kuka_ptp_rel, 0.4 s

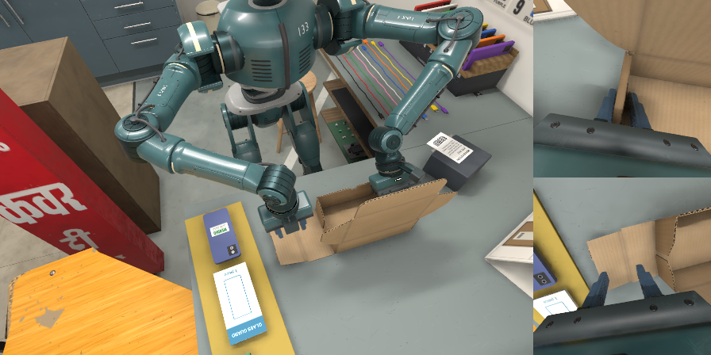R joints 95 35 -99 87 -81 78 -125, 517 -142 76, 1 13 -99, 7 99 13, 49. L joints 104 30 -127 103 -126 58 -97, 556 161 23, 57 9 -81, -8 -98 -17, 24. Torso joints 317. Base. Camera 801 -261 724, -57 15 -81, 34 94 -7

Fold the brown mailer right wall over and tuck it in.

R: PTP_REL {A1 -4.64, A2 3.73, A3 -1.55, A4 0.39, A5 -3.22, A6 -4.16, A7 -3.36}
L: PTP_REL {A1 -0.04, A2 0.12, A3 -0.04, A4 0.01, A5 -0.09, A6 -0.12, A7 0.00}
L: GRIP(23.7)
